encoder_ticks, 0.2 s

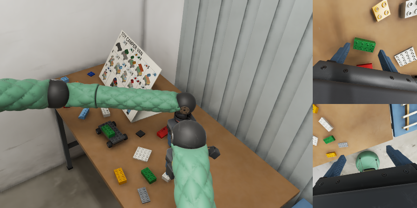R joints 63 36 -63 109 -108 106 -115, 732 -106 256, 0 0 -100, 0 -100 0, 110. L joints 56 26 -57 68 56 -92 -62, 940 203 53, 0 -1 -100, -100 9 0, 77. Torso joints 729. Base. Camera 408 -499 993, 38 66 -65, 89 -46 5
2765,2453,1330,3286,814,3253,743,110,2683,2343,1395,2827,2687,1006,1343,77,729,0,0,2048

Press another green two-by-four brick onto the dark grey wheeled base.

2765,2453,1329,3286,814,3253,743,110,2679,2340,1393,2818,2684,1015,1338,77,729,0,0,2048
